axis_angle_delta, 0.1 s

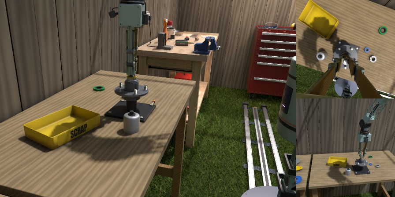R 769 258 191, 0 0 -100, 17 -99 0, 29. Base. Camera 423 1234 460, 25 -90 -36, -96 -28 3

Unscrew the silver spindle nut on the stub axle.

rotation: -0.02 0.08 1.00 0.2; gripper: 0.1
base: 0.0 0.0 0.0
